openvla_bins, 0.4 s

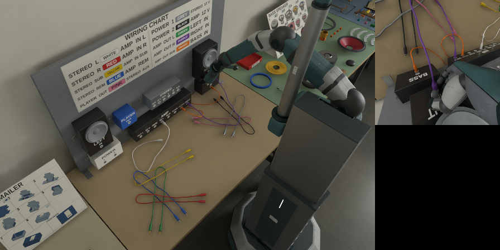R 119 -282 1736, -10 -33 94, -51 83 24, 10, tips 18 29 106, 18 65 108, 6 43 72. Base. Camera 1326, 0 -64 -77

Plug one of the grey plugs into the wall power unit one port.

130 135 107 128 125 124 28 128 128 128 128 128 128 128 128 129 128 128 128
